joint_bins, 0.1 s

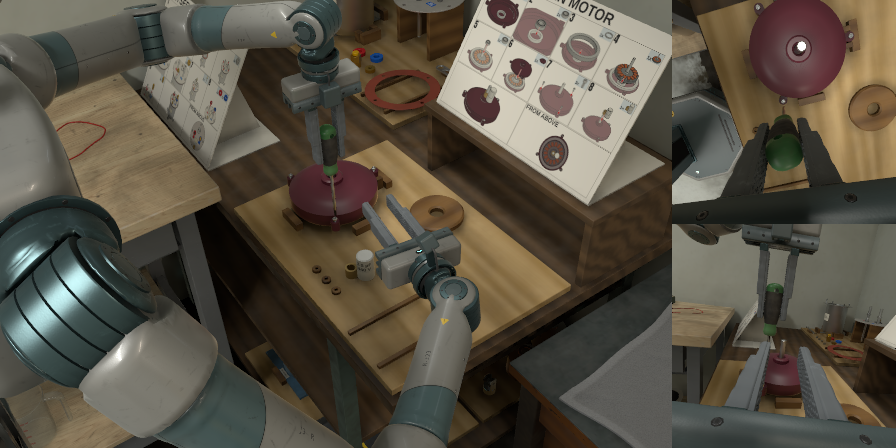R joints 27 23 -43 88 -60 42 -84, 600 64 201, 17 99 0, 99 -17 -1, 34. L joints 66 40 -66 104 -106 102 142, 600 224 226, 0 0 -100, 99 -11 0, 33. Torso joints 840. Base. Camera 50 -782 1055, 36 66 -66, 84 -54 -8

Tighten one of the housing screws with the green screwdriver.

128 128 128 128 128 128 128 67 128 128 128 128 128 128 129 1 128 128 128 128
